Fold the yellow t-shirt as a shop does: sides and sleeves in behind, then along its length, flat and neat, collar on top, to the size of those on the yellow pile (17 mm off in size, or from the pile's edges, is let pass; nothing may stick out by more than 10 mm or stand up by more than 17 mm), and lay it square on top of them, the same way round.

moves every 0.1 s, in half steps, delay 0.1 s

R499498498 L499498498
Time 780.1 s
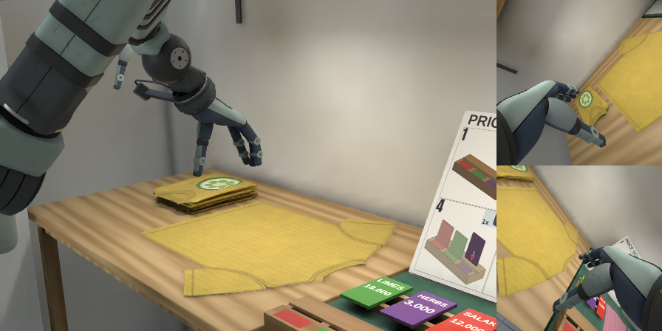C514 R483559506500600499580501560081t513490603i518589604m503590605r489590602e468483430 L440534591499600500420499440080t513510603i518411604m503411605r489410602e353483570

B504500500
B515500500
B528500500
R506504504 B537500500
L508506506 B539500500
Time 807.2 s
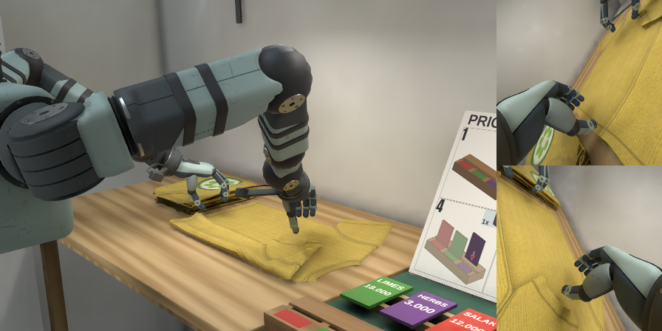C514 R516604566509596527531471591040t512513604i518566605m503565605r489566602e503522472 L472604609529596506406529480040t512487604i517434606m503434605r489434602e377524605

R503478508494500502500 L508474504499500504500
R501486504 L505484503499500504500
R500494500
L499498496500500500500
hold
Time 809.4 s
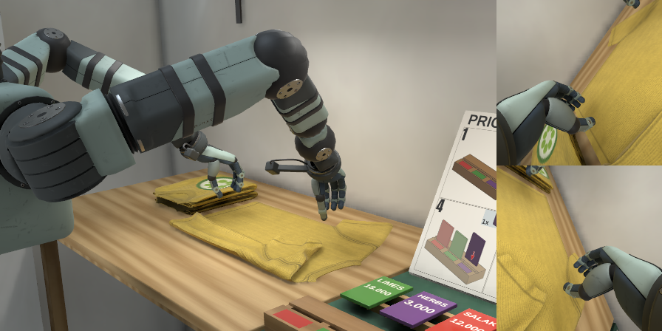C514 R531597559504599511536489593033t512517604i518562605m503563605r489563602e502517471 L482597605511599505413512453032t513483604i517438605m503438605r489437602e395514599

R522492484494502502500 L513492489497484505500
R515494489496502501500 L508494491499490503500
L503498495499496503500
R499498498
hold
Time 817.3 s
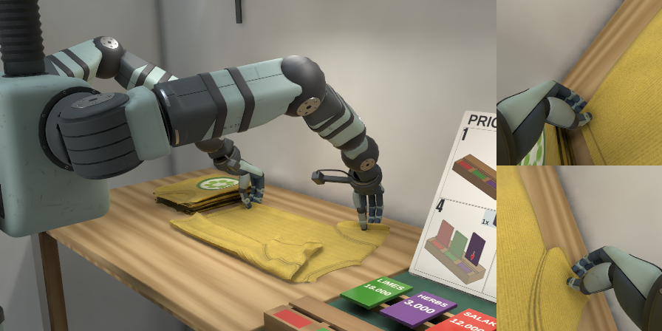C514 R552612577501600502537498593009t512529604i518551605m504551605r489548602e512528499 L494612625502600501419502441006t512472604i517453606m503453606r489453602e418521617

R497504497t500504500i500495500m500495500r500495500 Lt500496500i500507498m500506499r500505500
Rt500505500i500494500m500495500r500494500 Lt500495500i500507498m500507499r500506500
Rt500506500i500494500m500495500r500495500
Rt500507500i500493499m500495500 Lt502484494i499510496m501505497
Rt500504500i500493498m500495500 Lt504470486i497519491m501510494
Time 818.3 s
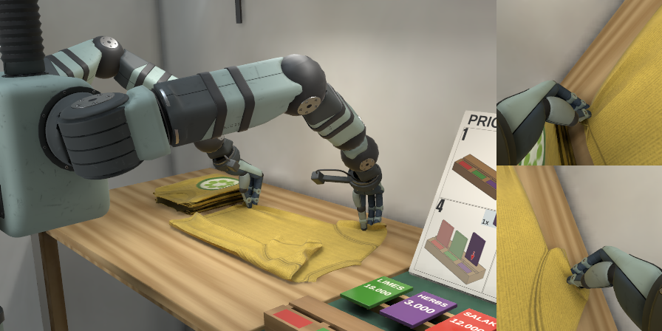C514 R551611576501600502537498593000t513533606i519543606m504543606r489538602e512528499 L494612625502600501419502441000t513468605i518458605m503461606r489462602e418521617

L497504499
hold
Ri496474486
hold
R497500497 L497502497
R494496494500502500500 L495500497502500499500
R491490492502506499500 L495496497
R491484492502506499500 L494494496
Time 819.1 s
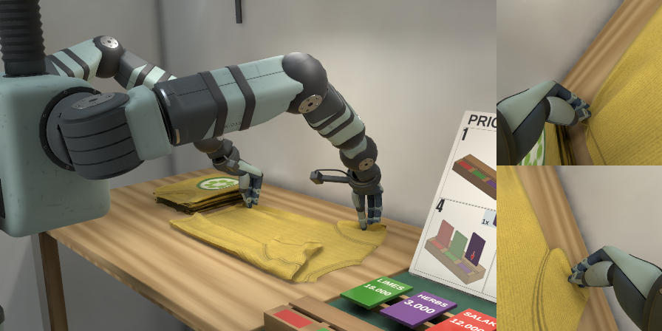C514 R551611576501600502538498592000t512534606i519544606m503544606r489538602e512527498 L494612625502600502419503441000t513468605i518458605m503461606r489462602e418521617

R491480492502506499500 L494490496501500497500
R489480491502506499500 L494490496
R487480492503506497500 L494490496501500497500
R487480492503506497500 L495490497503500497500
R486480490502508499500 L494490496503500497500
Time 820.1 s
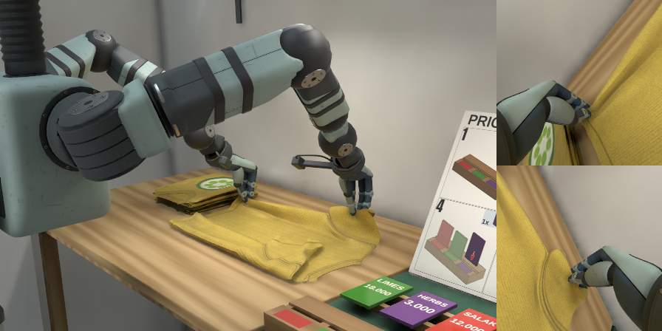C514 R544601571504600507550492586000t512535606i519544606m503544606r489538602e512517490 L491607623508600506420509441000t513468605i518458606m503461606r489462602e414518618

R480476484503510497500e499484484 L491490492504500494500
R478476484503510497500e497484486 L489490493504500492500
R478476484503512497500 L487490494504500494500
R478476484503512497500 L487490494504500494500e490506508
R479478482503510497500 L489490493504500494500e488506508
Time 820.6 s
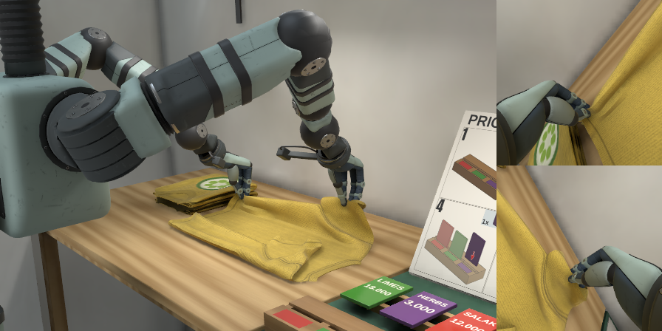C514 R539595568507599510559488580000t512535605i519544606m503544606r489538602e512512485 L489604622513599509420516442000t513467604i519458606m503461606r489462602e411516619

R477478482504510499500 L489490491504500494500e491502505
R475478483504512499500 L490488491506500494500e492498503
R477478482503512497500 L489488491506500494500e494494500
R475478481503512497500 L487488492504500494500
R475480481501512497500 L487490492504500494500
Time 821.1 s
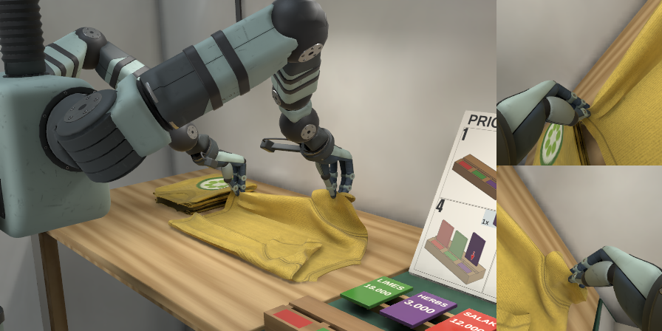C514 R534589563511599512567484573000t512535605i519544606m503544606r489538602e510506481 L487602620518597514421523443000t513467604i519458606m503461606r489462602e408516620

R475484483501512497500 L489492491504500492500
R473490484503512497500 L489494491504500492500
R473494482503512497500 L489496491506500494500
R474500479503512497500 L487500492506500494500
R475504481503512497500 L487502492506500494500
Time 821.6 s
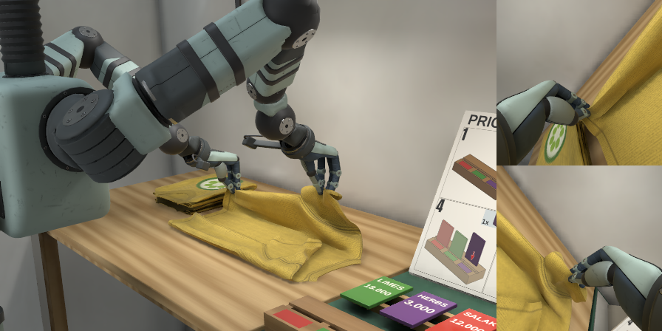C514 R527586559515598513574480564000t512535605i519544606m503544606r489538602e508502481 L484600618525595518423531444000t513466604i519457606m503461606r489462602e406515621

R473506482503512495500 L489502493506500492500
R473510482503512495500 L491504492506500492500
R475512481503512497500 L489504493506500492500
R477512480503512497500 L491504492504500492500
R475512483503510495500 L491504492504500494500
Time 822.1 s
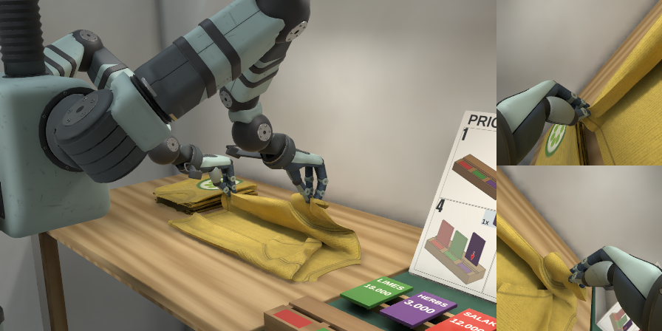C514 R521589554520597514580476555000t512535605i519543606m503544606r489538602e505500488 L481601616532592523426539446000t513466604i519457606m503461606r489462602e406517622

R476516485503510495500 L492506494506500494500
R478518484503510495500 L494506494506500494500
R480518484503510495500 L494506494504500494500
R478520486503510497500 L496504493504502494500
R478520486501510497500e472512560 L496504495504502494500
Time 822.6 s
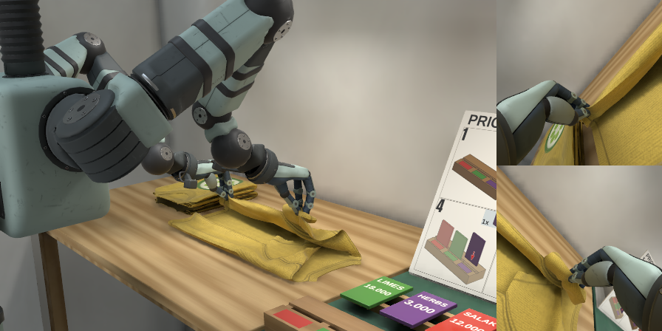C514 R515593550526595514583470547000t512535605i519543606m503544606r489538602e500501501 L480603615536589527428545447000t513466604i519457606m503461606r489462602e407519622

R480520486501510496500e464510563 L496506495504500494500e518498492
R483520487503510495500e461512560 L494506494504500494500e523498492
R485518488503510497500e464514555 L494506496503500495500
R485516488501510497500e465514548 L496504495503500495500
R486516490501508497500e466516543 L498506494504500494500
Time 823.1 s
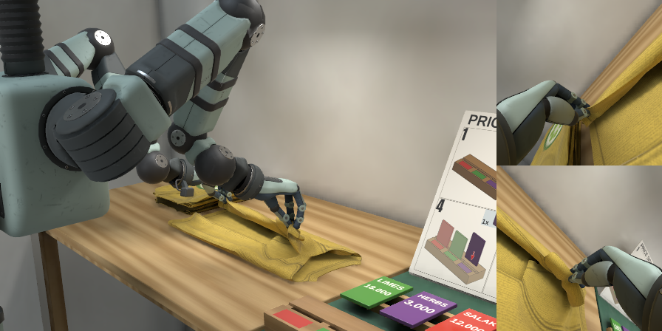C514 R511598547530594513586467539000t512535605i519543606m503544606r489538602e491504517 L479604615541586530430551449000t513466604i519458606m503461606r489462602e412516619

R488516489501508497500e467518539 L498506494504500494500
R489516491501508497500e469518534 L499504496504500494500
R489516491501508497500e469518532 L497504497
R490514491501506497500e468516530 L497504497503500497500
R491512492501506497500 L497504497503500495500
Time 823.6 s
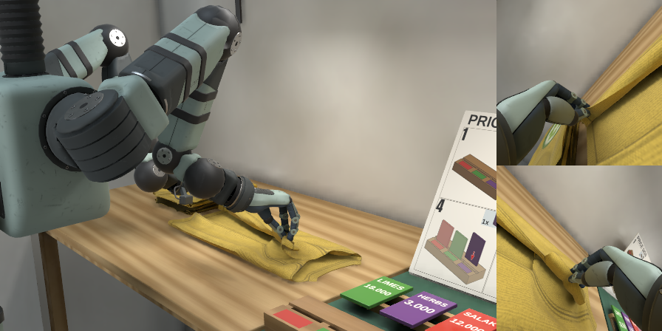C514 R508603545533593512588464532000t512535605i519543606m503544606r489538602e481508528 L479606614544583533433555451000t513466604i519458606m503461606r489462602e421515613

R491512492501506497500 L497504497503500495500
R493512492501506497500 L499502496503500497500
R494510494 L499502496503500497500
R494506496500504500500e504514501
R497502497500502500500 L499500498
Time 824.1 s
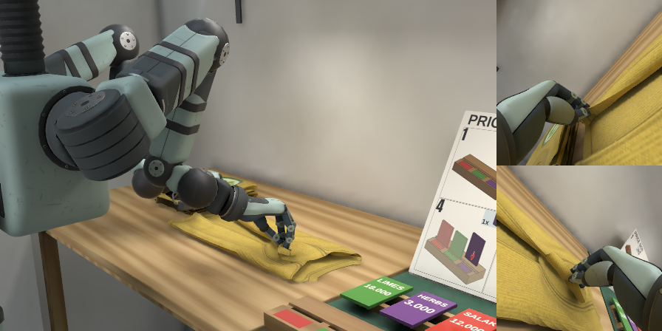C514 R506606543536593511588463528000t512535605i519543606m503544606r489538602e476513533 L478607614548581535435559452000t513466604i519458606m503461606r489462602e427515607

hold
hold
hold
hold
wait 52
R504494501500498500500 L500498500
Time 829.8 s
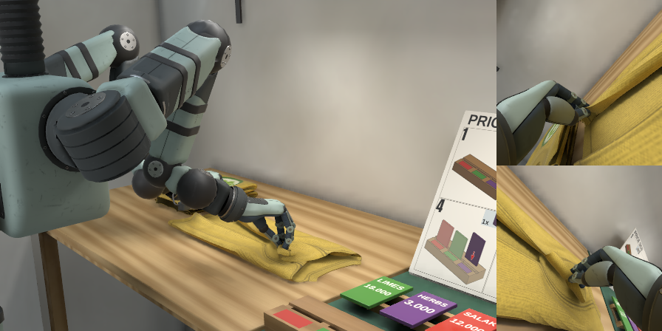C514 R506606543536593511589463527000t512535605i519543606m503544606r489538602e476514533 L478607614547581535435559452000t514466604i519457606m503461605r489462602e427515607

R510488503501496502500e502476489 L502496499499500503500
R510484505501496502500e502468487 L503494501497500505500
R510484505499494503500e507468483 L501492502497500503500
R513482506499494503500 L503492501497500503500
R515482508499494503500 L504492501497500505500
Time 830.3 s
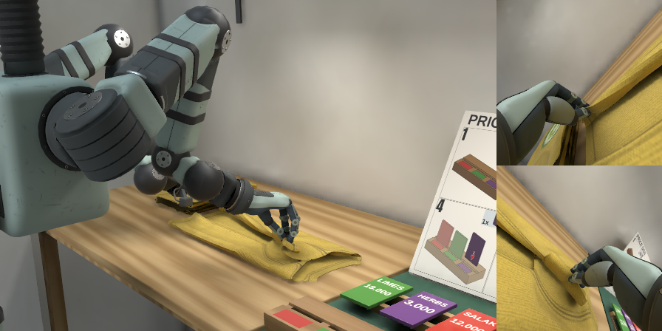C514 R509603545534593512588464531000t512535605i519543606m503544606r489538602e477508530 L479606615545583533433556451000t514466604i519457606m503461605r489462602e424515610

R516482509499492504500 L505492503497500505500
R516480511499492504500 L505492503497500503500e462512530
R516478511499492503500 L505492503495500504500e461516528
R516480511499490503500 L503494503496500506500
R521482512499490504500 L506494504497500505500
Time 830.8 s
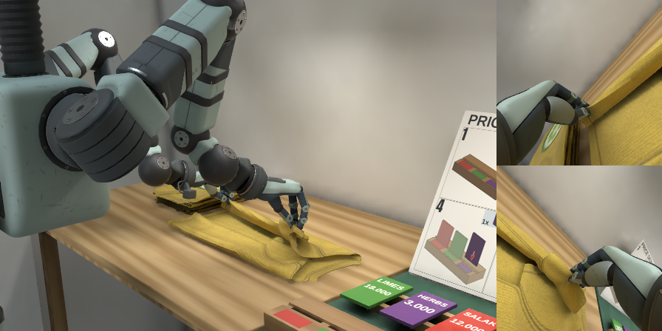C514 R513598549530595513587468538000t512535605i519543606m503545606r489538602e483500521 L480605616542586530431551449000t514466604i519457606m503461605r489462602e414517618

R525484513497490505500 L508494504497500505500
R526484514496488506500 L508492504496500506500i495526485
R527482518497486505500 L508492504496500506500
R530482519498484507500 L508494506496500506500
R532482519496484508500 L508494506496500506500e488512508
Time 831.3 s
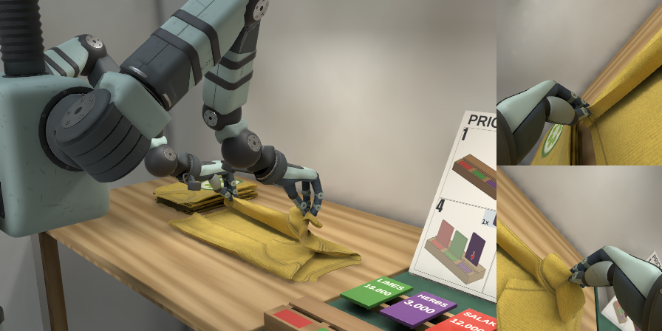C514 R520594554523596514583473548000t512535605i519543606m503545606r489538602e492495507 L482604617537589527428546448000t514466604i519457606m503461605r489462602e407520622

R529482518496486506500 L508494504496500506500
R522484516497488503500 L506494504497500505500
R516488511499490503500 L503496503497500503500
R510494505499494503500 L501496502
R502500499 L500498500
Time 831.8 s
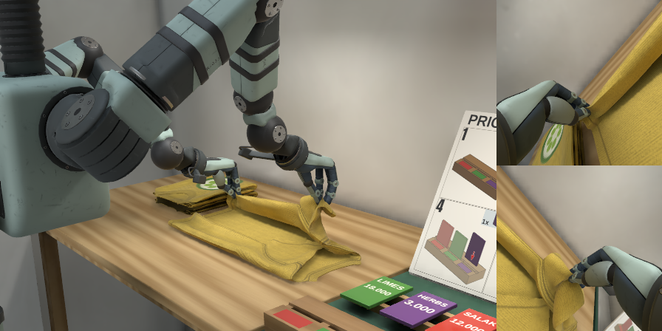C514 R527590558517598513578479558000t512535605i519543606m503545606r489538602e497493496 L484603619533591524426541446000t514466604i519457606m503461605r489462602e405521623

R494504494501504497500 L497500499502498499500
R485508488503508495500 L497502497503500497500
R480512486503512495500 L496504495504500494500
R478514484504514494500 L494504494506500494500
R475516483504514492500 L494506494506500494500
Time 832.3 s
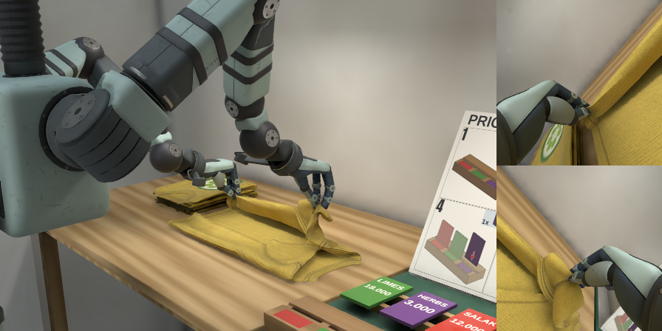C514 R524593556521597513581475553000t512535605i519543606m503545606r489538602e496494499 L484603618536590526428544447000t514466604i519457606m503461605r489462602e406521623

R475518483504514492500 L496506493504500492500
R478518484504514494500 L494506494504500494500
R480518484503514495500 L494504496504502494500
R482516485503512495500 L496502495503500495500
R483516487503510495500 L496502495503500497500
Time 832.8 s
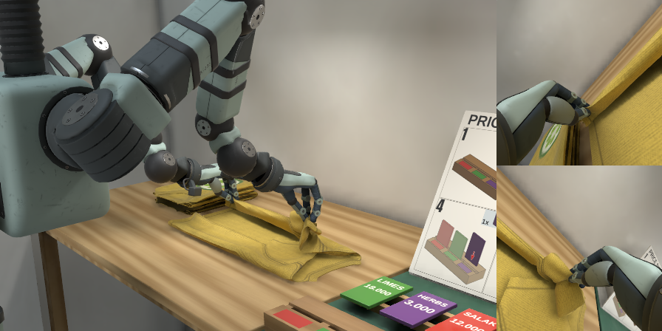C514 R519597552528595513586469541000t512535605i519543606m503545606r489538602e490498512 L483605618541586530430551449000t514466604i519457606m503461605r489462602e410520620

R484514489503510495500 L494504494503500497500
R484516489501510497500 L494504496503500497500e520498489
R485516488501508497500 L496504495503500497500e520500489
R486514490501508496500 L496502495e519500487
R486514490501508496500 L496502495501500497500e516498490
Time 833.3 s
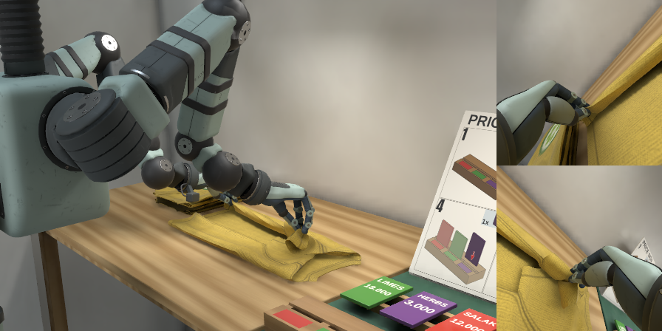C514 R515602549533594512588465533000t512535605i519543606m503545606r489538602e485504522 L482606617543584532432554450000t514466604i519457606m503461605r489462602e415518617

R489514491501506497500 L494502496501500497500e517500488
R489514491501506497500 L496502495501500497500e517500488
R491512492501506497500 L498502494501500497500e516502490
R491510492 L497502497e512502492
R494504496502502499500 Le505502496
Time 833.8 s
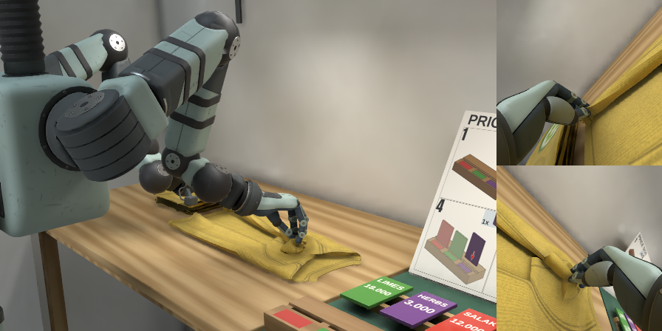C514 R513605548536593511588463528000t512535605i519543606m503545606r489538602e480511529 L481607616545583533433556451000t514466604i519457606m503461605r489462602e420517614

Le500504500
R499500496 Le497504503
Le500502500
Le500504500
Le500502500
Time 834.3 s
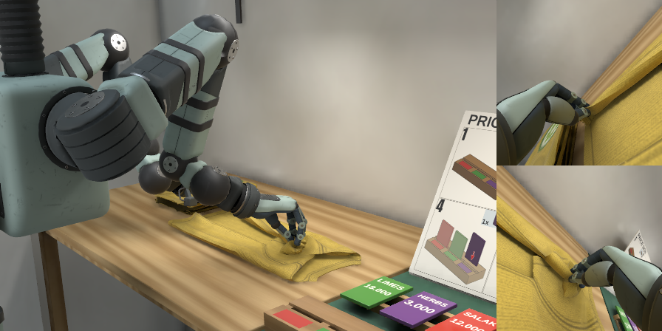C514 R512606547536593511589462527000t512535605i519543606m503545606r489538602e480512530 L481607616545583533433556451000t514466604i519457606m503461605r489462602e421517614

Le497504503
Le497504503
Le500504500
Le500504500
Le500504500
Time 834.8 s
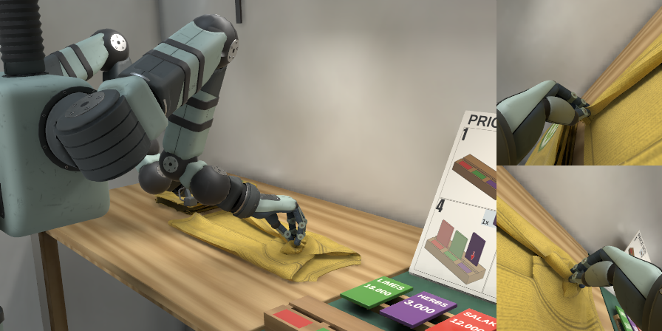C514 R512606547536593511589462527000t512535605i519543606m503545606r489538602e480512530 L481607616545583533433556451000t514466604i519457606m503461605r489462602e421517614

Le500504500
Le500504500
Le500502500
R502494499500498500500 L499496498
R507488502499496503500 L502494499499500503500
R510482505499492504500 L503492501497500505500
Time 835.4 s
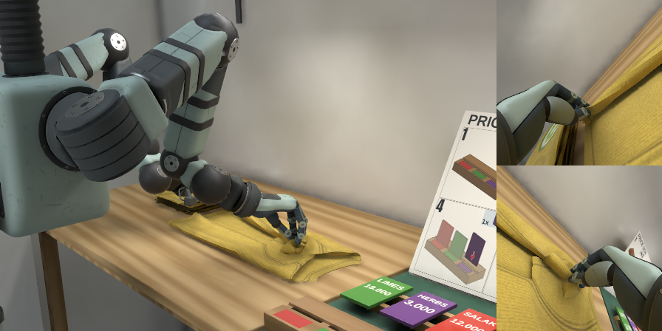C514 R513605548536593511588463528000t512535605i519543606m503545606r489538602e480511530 L481607616545583533433555451000t514466604i519457606m503461605r489462602e421517613

R511476507499490504500 L503490503496500506500
R513474508497488505500 L503490501496500506500
R516474511497488505500 L505490503494500508500e453522531
R521474512497486505500 L507492502494500508500e455526528
R522472514497484505500 L506492506494500508500
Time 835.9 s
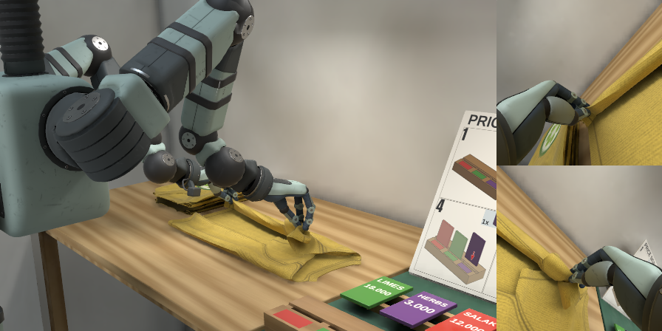C514 R516599551530595513587468538000t512535605i519543606m503545606r489538602e486502520 L482605617539587529430549448000t514466604i519457606m503461605r489462602e410520621

R523472513498484507500 L506492506493500511500
R526470514496482508500 L508490506491500511500
R529470518494478508500 L510492505491500511500e491508505
R530470519494476508500 L512492504493500511500
R532472521494476508500 L511494507491498511500
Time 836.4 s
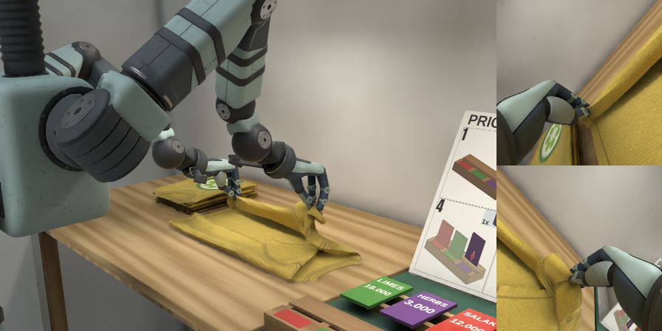C514 R523592556521597514581475554000t512535605i519543606m503545606r489538602e495494501 L485604619531593522425538446000t514466604i519457606m503461606r489462602e404524624

R532478521494476506500 L511496507491500511500
R530488521494478506500 L511498507491500511500
R530498521496478506500 L508498506493500511500
R530508521495480504500 L508500506493500511500
R530514519495482504500 L508502504492500509500
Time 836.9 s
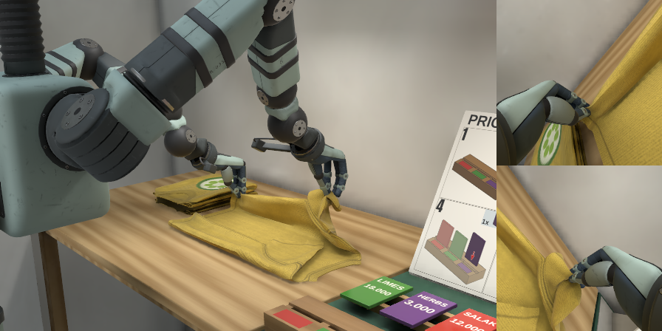C514 R532589562511599512569483571000t511535605i519543606m503545606r489538602e500494490 L487603621520597515422525443000t514466604i519457606m503461606r489462602e406522623

R525516519495482504500 L506504504494500508500
R523518520497484503500 L506506504494500508500
R523520518497486503500 L505504503494500506500
R522520516497488503500 L505504503496500506500
R520518514496488501500 L505504503497500505500
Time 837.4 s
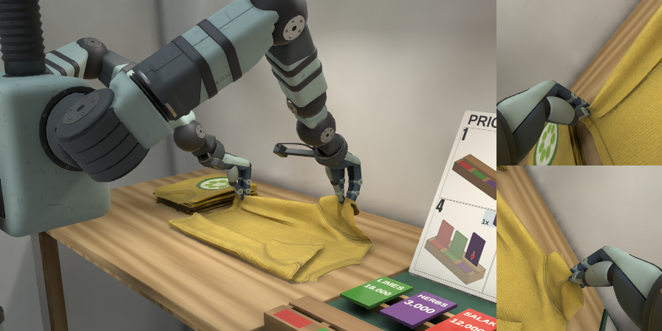C514 R539594568506599509558489581000t511536605i519543606m503545606r489538602e504501492 L489605622513599509420516442000t514466604i519457606m503461606r489462602e408522622

R520518514498488501500 L505504503497500505500
R517518513498490501500 L503504503497500505500
R514518510498492501500 L503504501497500503500
R511518509498494501500 L503502501
R511516507498494501500 L502502499499500503500
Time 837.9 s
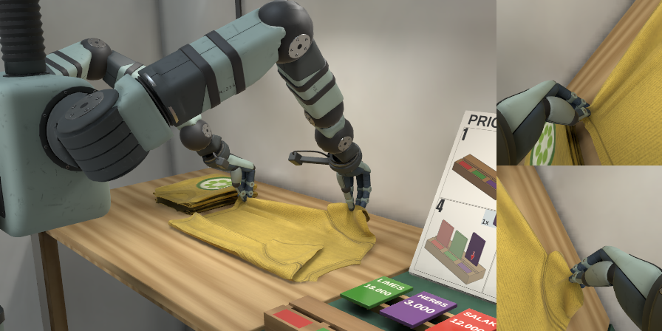C514 R544600572504600507550492586000t511536605i519543606m503545606r489538602e507508496 L491607623509599507420511441000t514466604i519457606m503461606r489462602e410522621

R508510504498496501500
R503504501
hold
hold
hold
L500498500
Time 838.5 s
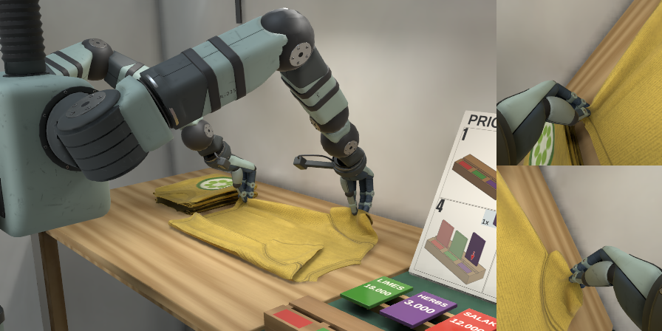C514 R546602573504600506548493587000t511536605i519543606m503545606r489538602e507511498 L491607623508599506420510441000t514466604i519457606m503461606r489462602e411522621

hold
R497494497 L497498499
R491488492502504499500 L495496497501500497500
R489486491502506499500 L495494497
R486484490502506499500 L494494496501500497500
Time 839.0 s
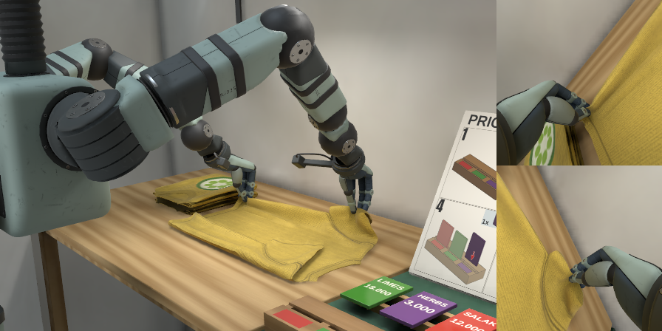C514 R545601572504600507550492586000t511536605i519543606m503545606r489538602e507510497 L491607623509599507420511442000t514466604i519457606m503461606r489462602e411522621

R485484488502508499500 L494494496503500497500
R485482488502508499500 L494494496503500495500
R484482489501508497500e498488488 L494494496503500495500
R481482487503510497500e498488488 L492494496503500497500
R480482486504510499500 L492494496503500497500
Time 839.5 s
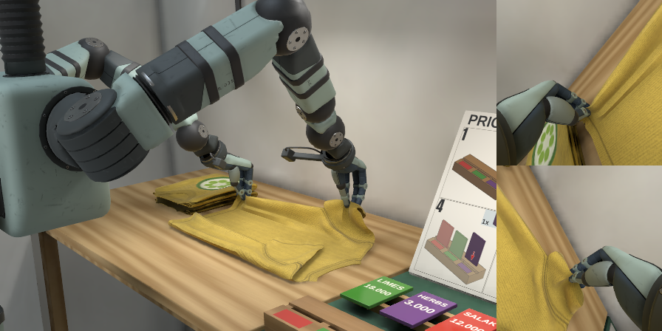C514 R541596569506599508556490582000t511536605i519543606m503545606r489538602e506505494 L490605622513599509420516442000t514466604i519457606m503461606r489462602e409522622

R482482485504510499500 L492494494504500494500
R480482486503510497500 L492494494504500494500
R478482484503512497500 L492494494504500494500
R476482485503512497500 L492492494504500494500
R475482483503514497500 L491492492504500494500
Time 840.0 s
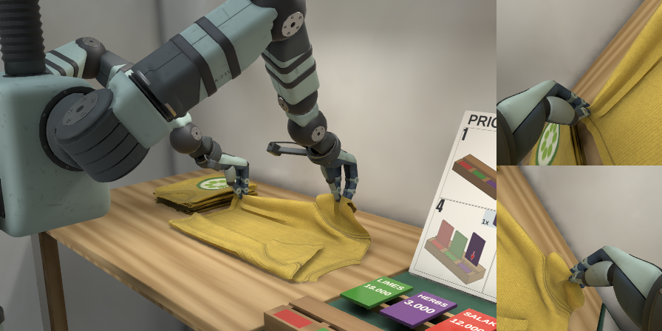C514 R536592566509599511564486575000t511536605i519543606m503545606r489538602e504499491 L488604621518598513421522443000t514466604i519457606m503461606r489462602e407521622

R475484481503514497500 L491492492504500494500
R475486481503514497500 L490494491504500492500e491506505
R475490483505514496500 L491496492506500492500e491508505
R475498483505514496500 L491498492506500494500e495510504
R475502481503514495500 L491500492506500494500
